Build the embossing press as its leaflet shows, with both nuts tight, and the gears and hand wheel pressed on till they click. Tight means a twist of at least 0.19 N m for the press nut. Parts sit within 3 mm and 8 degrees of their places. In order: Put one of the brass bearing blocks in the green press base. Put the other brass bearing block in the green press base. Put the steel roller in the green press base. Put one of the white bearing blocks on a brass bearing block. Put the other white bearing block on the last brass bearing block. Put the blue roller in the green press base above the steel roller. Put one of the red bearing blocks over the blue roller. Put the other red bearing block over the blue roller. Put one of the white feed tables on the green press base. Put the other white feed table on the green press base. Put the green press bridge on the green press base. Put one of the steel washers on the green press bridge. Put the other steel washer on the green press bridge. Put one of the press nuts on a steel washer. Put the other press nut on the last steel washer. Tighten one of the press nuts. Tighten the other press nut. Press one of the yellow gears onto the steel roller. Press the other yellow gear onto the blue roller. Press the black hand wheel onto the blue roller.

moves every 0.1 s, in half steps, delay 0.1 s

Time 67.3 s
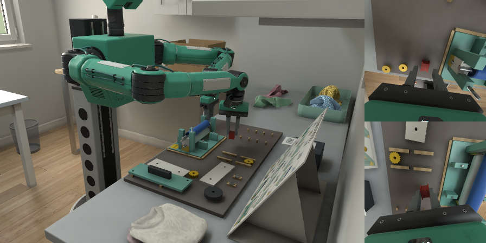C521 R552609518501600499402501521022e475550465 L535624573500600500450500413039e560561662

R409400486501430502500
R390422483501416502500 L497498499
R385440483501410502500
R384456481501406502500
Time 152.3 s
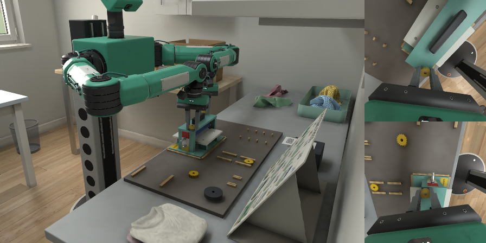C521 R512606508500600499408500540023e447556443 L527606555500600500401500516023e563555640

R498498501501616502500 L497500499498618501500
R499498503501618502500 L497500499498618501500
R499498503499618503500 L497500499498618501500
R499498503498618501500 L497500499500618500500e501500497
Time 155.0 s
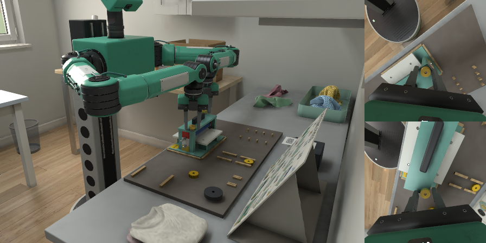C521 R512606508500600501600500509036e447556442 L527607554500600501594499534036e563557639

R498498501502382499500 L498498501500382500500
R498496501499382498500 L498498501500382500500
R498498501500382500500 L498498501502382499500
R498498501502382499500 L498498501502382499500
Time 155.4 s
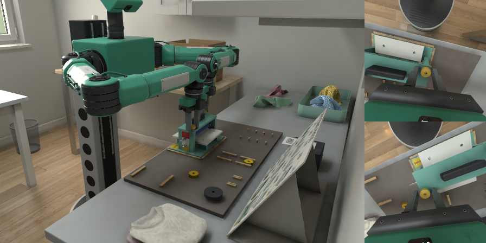C521 R512606508500600501559499581036e447556442 L527606554499600500537500593036e563556640

R498498501502382499500 L498498501500382500500e499494498
R497498499501384497500e500496500 L498498501500384500500
R498498501499382498500 L498498501500382500500
R498498501500384500500 L498498501502382499500
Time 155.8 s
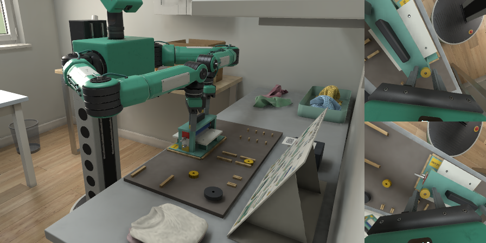C521 R512606508500600500469500595036e447555442 L527606554499600500446500584036e563555640

R498500501500382500500 L498500501502382499500
R499498498502382499500 L500498500500384500500
R498498501502382499500 L498498501500382500500
R498498501500382500500e504498503 L498498501500382500500
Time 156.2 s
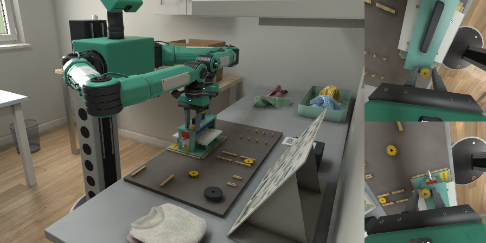C521 R512606508500600500408500540036e447557443 L527606554500600499401500516036e563556640

R498498501500382500500 L498498501502382499500
R498498501502382499500 L498498501500382500500
R498500501502382499500 L498500501500382500500e501500502
R498498501502384499500 L498498501500382500500
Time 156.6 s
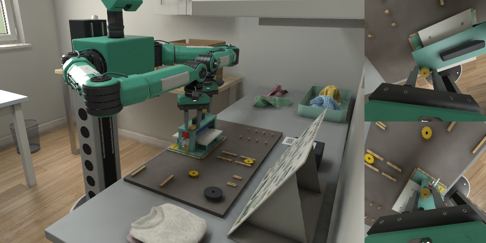C521 R512606508500600499406500467036e447556443 L527606554500600499417500445036e563556640

R499498503500382500500 L498498501502382499500
R499498503500382500500e500496500 L498498501500384500500e503498496
R498498501500382500500 L499498503500382500500
R498498501502382499500 L499498503500382500500
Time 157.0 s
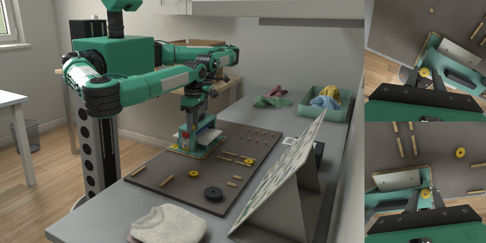C521 R513606508501600500472500404036e447556442 L527606554501600500496500400036e563555640

R498498501502390499500 L498498501500390500500
R498498501499430498500 L498498501500430500500
R498498501499472498500 L498498501500472500500
hold
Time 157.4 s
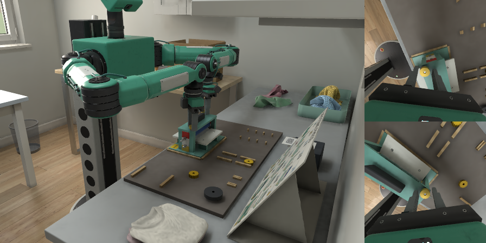C521 R513606508501600500532500405036e447557442 L527606554500600500554500416036e563555639

hold
R498498501500548500464 L498498501500548500464e502492499
R498498501498594501500 L498498501500594500500
R498500501498616501500 L498498501499616498500
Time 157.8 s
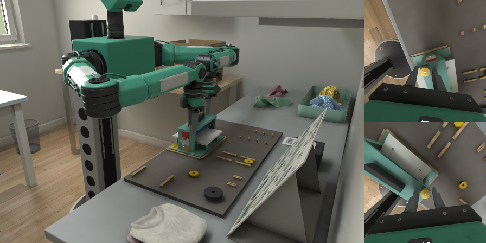C521 R513606508502600500513500401025e447556442 L527606555500600501537501407025e563554639

R498500501500618500500e503494501 L499498498497618499500
R498498501500618500500 L499498498498618501500e501500502
R498500501500618500500 L499498498498618501500
R498500501500618500500 L499498498498618501500
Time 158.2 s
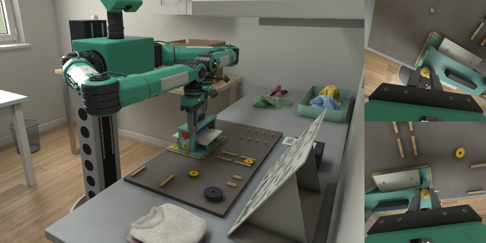C521 R512606508501600499435500424024e447555442 L527606555500600500456500410024e563555640

R498500501500618500500 L499498498498618501500
R498500501500618500500 L498498496498618501500e501504502
R498498501500620500500 L498498496498620501500
R498500501498618501500 L497498499497620499500
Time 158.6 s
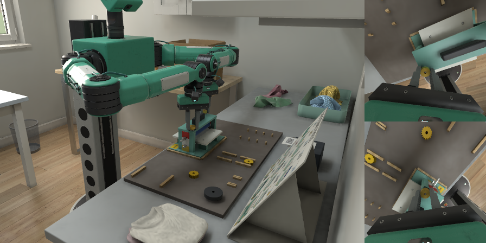C521 R512606508500600499400500499023e447555442 L527606554500600500404500473024e563556640

R498500501499618503500 L497498499497620499500e500500500
R498500501500618500500 L497498499498618501500
R498500501500618500500 L497498499500618500500
R498500501500618500500 L497498499500618500500
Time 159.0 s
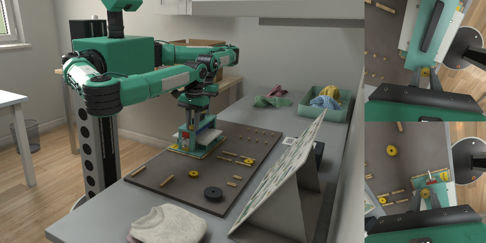C521 R512606508500600500433500574023e447556443 L527606554499600500417500555023e563556640

R498500501500618500500e501494502 L497498499500618500500e502502499
R499500503498618501500 L497498499498618501500
R499500503498618501500 L499498498498618501500
R499500503500618500500 L499498498498618501500e500498496
